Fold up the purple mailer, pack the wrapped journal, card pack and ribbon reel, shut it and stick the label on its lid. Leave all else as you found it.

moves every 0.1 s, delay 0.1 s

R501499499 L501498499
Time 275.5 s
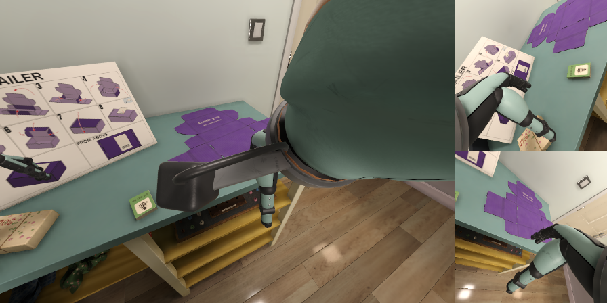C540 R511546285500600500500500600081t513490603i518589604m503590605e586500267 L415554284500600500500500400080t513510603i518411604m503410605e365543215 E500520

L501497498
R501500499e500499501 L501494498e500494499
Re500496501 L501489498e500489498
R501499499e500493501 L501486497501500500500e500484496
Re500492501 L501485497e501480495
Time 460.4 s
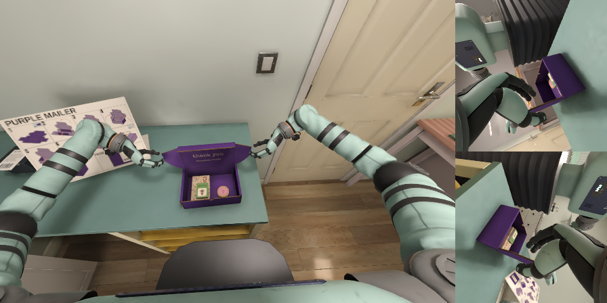C551 R524615344427562529463500407033t513516604i518563605m503562605e601583293 L438615335565562544444500583034t513484604i518438605m503437605e384591266 E497549

R489499498 L512498500
R497498498501500500500
hold
L500499499
hold
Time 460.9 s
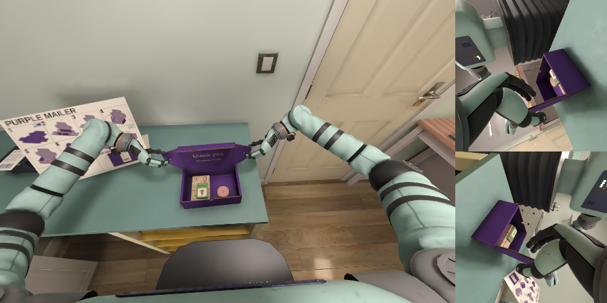C551 R521615344427562529463501407033t513516604i518563605m503562605e600583294 L441615335565562544444500583034t513484604i518438605m503437605e385592267 E497549

hold
R496499499t500504500i500496500m500496500 L504498499t500496500i500504500m500505500
R493499499 L507498500
Rt500504500i500496500m500495500 L506499500t500496500m500505500
R499498498t500503500i500496500m500495500 Lt500496500i500504500m500505500
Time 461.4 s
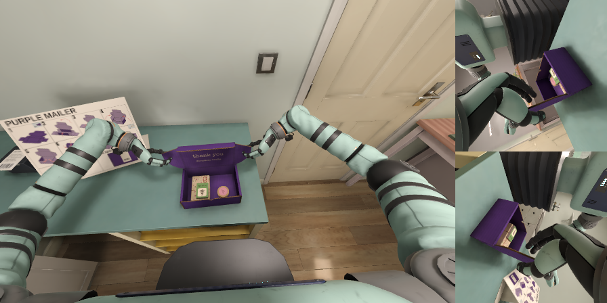C551 R519615344427562529463501407026t513520604i518559605m503558605e599583295 L443615336565562544444500583026t513481604i518441605m503442605e386592267 E497549

Rt500503500i500496500m500496500 Li500504500m500505500
Rt500503500i500496500m500495500 Lt500497500m500505500
Rt500503500i500496500m500495500 Lt500497500i500504500m500505500
Rt500504500i500496500m500495500 Lt500496500i500504500m500505500
Ri500496500m500495500 L500498498i500504500m500505500
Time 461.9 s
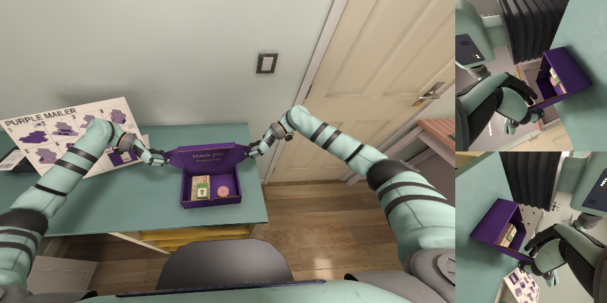C551 R519615344427562529463501407016t513524604i518553605m503551605e599583295 L443615336565562544444500583016t513476604i518447605m503449605e386592267 E497549

Rt500504500i500495500m500495500 Lt500496500i500504500m500505500
R500499497500501500500t500504500i500495500m500495500 L500499497500499500500t500496500i500504500m500505500
Rt500504500i500495500m500495500 L501499497500498500500t500496500i500504500m500505500
R501498498500501500500t500504500i500495500m500495500 Lt500498500i500504500m500505500
Rt500499500i500495500m500500499 Lt500501500i500504500m500500499
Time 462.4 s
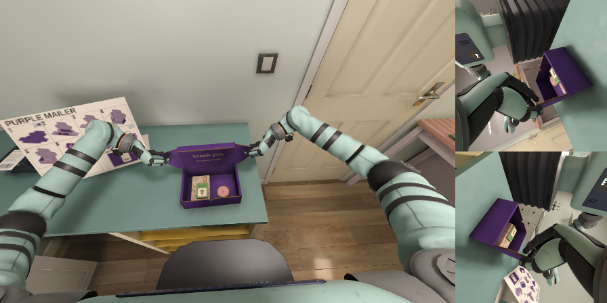C551 R519615343427562530462500408006t513528605i518547605m503546606e600583294 L443615335564562545443500582007t513473605i518452605m503455606e385593266 E497549

Rt500501500m500498499 Li500505500
R500499499t500508498i499497498m500496498 Li500505500m500499499
Rt501514496i499494497m500494498 Lt500494499i500501499m500503499
R499498501500498500500t502517494i499493496m501493497 L500498496500498500500t501488497i500504498m500506499
R497498505500495500500m501492496 L499498491500495500500t502483495i499507496m500507498
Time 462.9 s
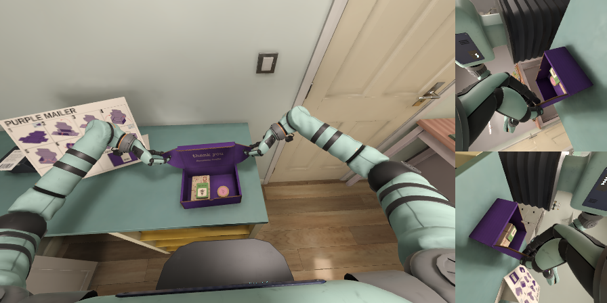C551 R519615343427562529463500407001t513531604i517542604m503546606e599583295 L443615334564562546442500581002t513472604i518458604m503455605e385593265 E497549

R495499508500494500500i500493497m501491496 L498499489500494500500t501485495m501507497
R495498508501494500500t501514495 L498499489500493500500t501485495i499506497m501509496
R494498507501494500500 L498499489500493500500i500506497
R494499507500494500500 L499498488501494500500
R495498508500494500500e479499512 L500498488500494500500
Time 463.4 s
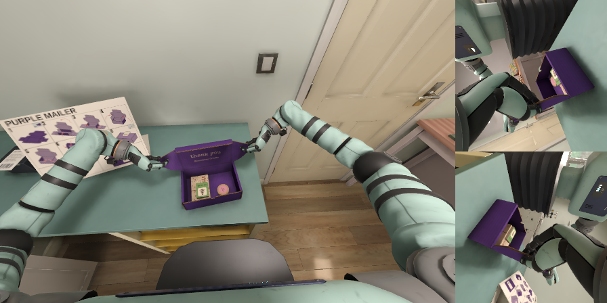C551 R515615348423561520475500403000t513531604i518541604m504545606e591581301 L442615329558562554432500573000t512470604i517459604m503456606e382595256 E497549

R495498507500494500500e478500511 L500498489500493500500
R496499504500496500500e484499507 L500499492500495500500
Re493499503
R501498499501500499500
L501498499
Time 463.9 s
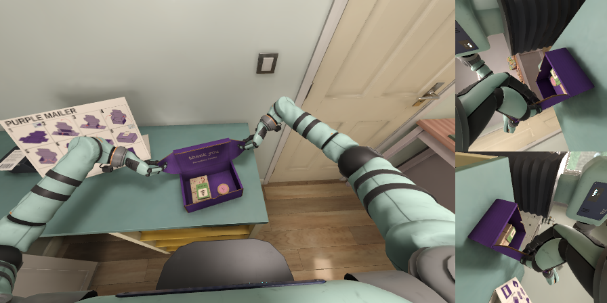C551 R514615350423562514482500402000t513531604i518541604m504545606e584581304 L442615326554562557427500568000t513470604i518459603m503456606e381596251 E497549

R501498499500500500500
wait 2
L500498498
hold
R501499499 Li499505498m501509495
hold
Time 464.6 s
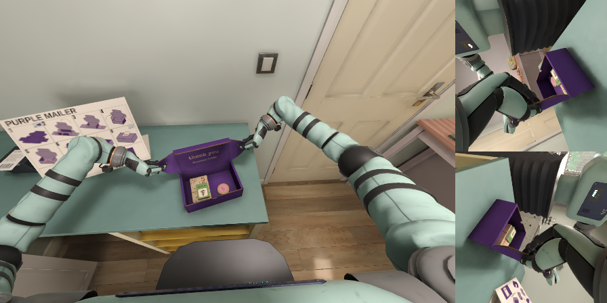C551 R514615350423562514482500402000t513531604i518541604m504545606e584581304 L441615326554562557427500569000t513470604i517459604m504456606e380596251 E497549

hold
R500498495500507500500t502517493i499492496m500491495 L502498496500494500500t502483493i500507496m500510494
R498498490500513500500t503523490i498488494m500489494 L505498493500488500500t503477489i500511494m500512493
R498498486500516500500t504524489 L509498490500484500500t503476489
R498498484500519501500t504525488i498488494m502489494 L511498489500481500500m499512493
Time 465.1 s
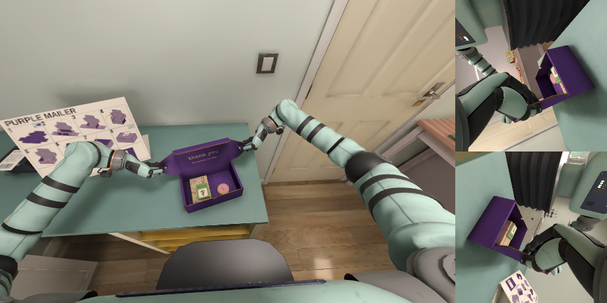C551 R513615347426562526466500406000t513531604i519540604m501543605e592585299 L443615324544562565417500556000t512469604i515460603m502457605e380598244 E497549

R496498485500520501500 L513498490501480500500i502511495
R495499486500520500500t503525488 L514498491501480500500t504476489
R492499486500520500500m498491495 L515498493500479500500
R491499487500521501500 L516499495500479500500
R490499488500521501500 L516499497500479499500e520523492
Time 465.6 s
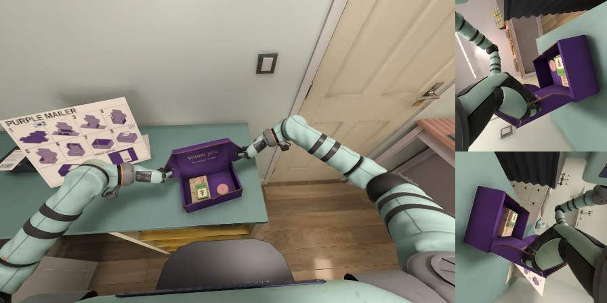C551 R510615341442562553433501426000t513531604i516541604m504542605e602590288 L449615321515562577402499520000t513469604i516459604m505459604e383604234 E497549

R489499490500520501500 L516499498500480499500e528529495
R488499491500518500500 L516499500500481500500
R487499493501516500500i500486493m501492496 L515499502500482500500
R487499494501513501500 L515499503500486500500
R488499495500509501500 L513499503500491501500i501513493
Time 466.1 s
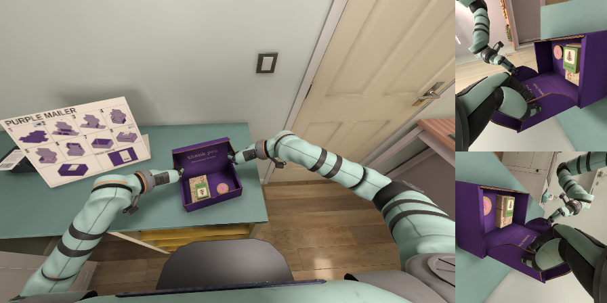C551 R504614337462561569412500452000t513532604i517542605m504542605e603593285 L456614321489562578401500486000t514468604i516458604m505459604e400618234 E497549

R492498498e494504502 L508498502500495501500
Rt502523489i499484491e498499502
hold
hold
R501502494502500501500 L501502495503501500500
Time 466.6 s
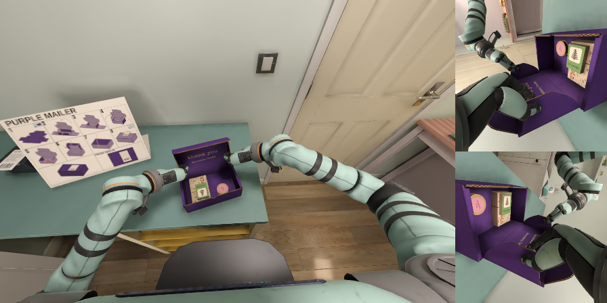C551 R502614337464561570411500455000t514533603i517543605m504541605e601595285 L458614322485562577402500481000t514468604i516458604m505459604e404620235 E497549

R503505490505499502500 L502505490506502501500t500478490
R505510485509498504500 L504510484509503502500
R507515481512496507500 L505515481513504502500
R508519481513496507500 L505519481515504502500
R507521483514496508500 L504521483516504502500
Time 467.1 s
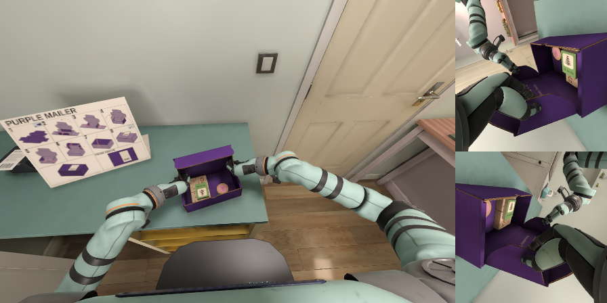C551 R505620330456545578413500451000t514533603i516543605m504541605e606601273 L460620315488545589401500486000t514468603i516458604m505459604e404619216 E497549

R504523485514495509500 L502523485516505502500
R503525488513495508500e514464525 L501524488516505502500
R506527494513497507500e505454543 L501526491515504501500
R508526497512497507500e495472533 L500525494514504501500
R505516499507498504500e494490516 L499515497509503500500
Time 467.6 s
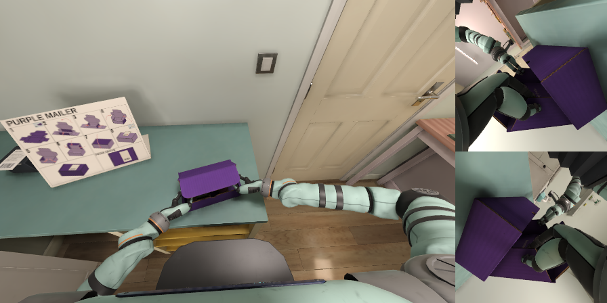C551 R507633324446515583416500445000t512533603i516543605m504542605e611588282 L461633309494515599400499494000t513468603i516458604m505459604e401613204 E497549

Rt503522490i500483491
L500500500
L501499500499500500500
hold
Li500515492m499511494
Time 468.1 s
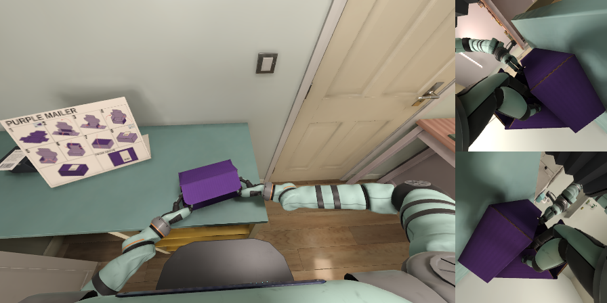C551 R508634324445513582417500444000t512533603i517543605m504542605e610587283 L461634308495513599400500495000t513468603i516458604m505459604e400613204 E497549

hold
Re501507493
R499500500e502513486
Re502514485 Lm500510494
Re501513486
Re501509490
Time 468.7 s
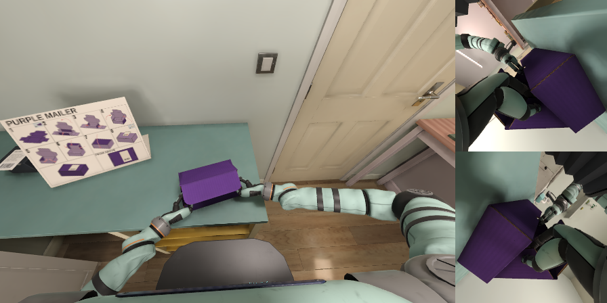C551 R508634324445513582417500444000t512533603i517543605m504542605e611593277 L461634308495513599400500495000t513468603i517458604m504459604e400613204 E497549

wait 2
Rt504521491m500493497
Rt502510496i500492496m500497498
Rt500499500i500501500m501500500
Rm500501500
Rt500499500i500502500m500502500
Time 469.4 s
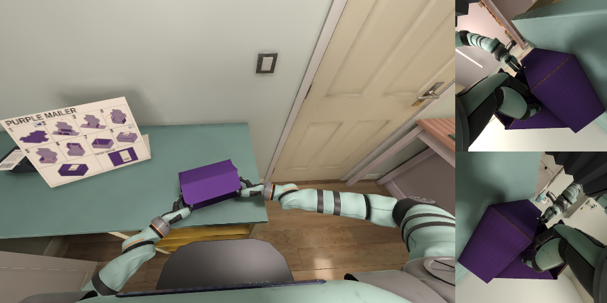C551 R508634324445513582417500444000t512531604i517544605m504543605e611594275 L461634308495513599400500495000t513468603i517458604m504459604e400613204 E497549

Rt500499500i500502500m500502500
Rt500498500i500503500m500503500
Rt501490500i500510500m500512500
Rt501483500i500515500m500516500
R500498500t502476499i501519500m500520500
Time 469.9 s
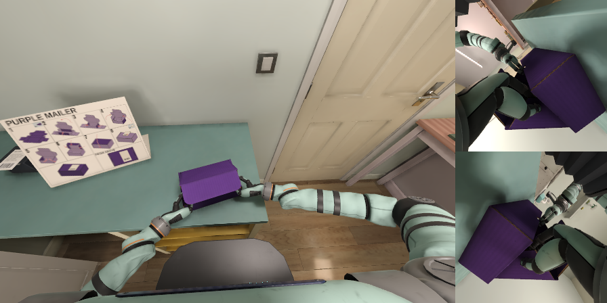C551 R508634324445514582417500444013t512525604i517550605m504550605e611593276 L461634308495513599400500495000t512468603i517458604m504459604e400613204 E497549

Rt501480500i501520500m500517500
Rt500484500i501519500m500518500
Rt499493501
hold
Ri500502500 Lt503479491
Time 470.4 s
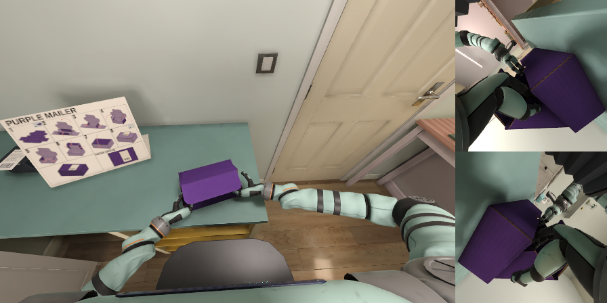C551 R508634324445514582417500444063t512500604i518577605m504576605e611593276 L461634308495513599400500495000t512468603i517458604m504459604e401613204 E497549

hold
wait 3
R501498495
R504497488
R508497483
R510496481
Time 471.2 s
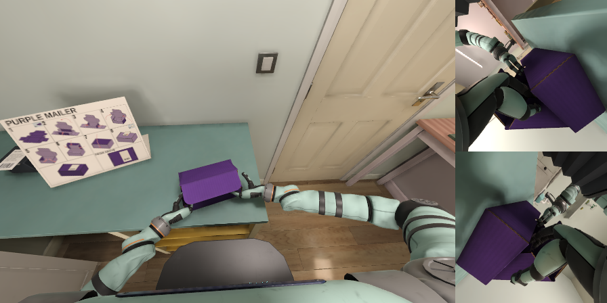C551 R509634320445514582417500444064t512501605i518578605m504577605e614594272 L461634308495513599400500495000t512468604i517458604m504459604e401613204 E497549

R517496487
R527497499
R535496510
R542494518
R532490517493503501500
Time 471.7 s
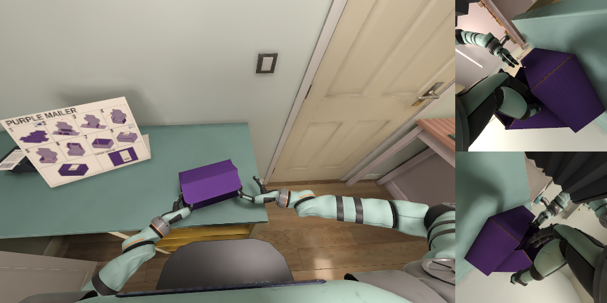C551 R523632319445514582417500444064t512501605i518578605m504577605e622581270 L461634308495513599400500495000t512468604i517458604m504459604e400613204 E497549

R513484510482508503500
R501481506476511503500
R498480505475512503500
R498480505474512503500
R497481505474512504500
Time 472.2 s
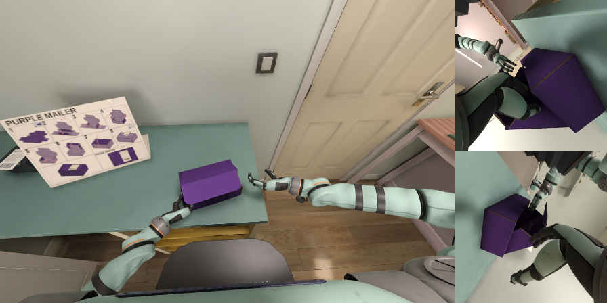C551 R529624324458543580409478464064t512501605i518578605m504577605e625575267 L461634308495513599400500495000t512468604i517458604m504459604e400613204 E497549

R497481504474511504500e495541468
R501481505474512503500e490537478
R500481507475513503500e489524494 Lm500509495
R495481506475513503500e489514509
R488482503474513503500e487510519
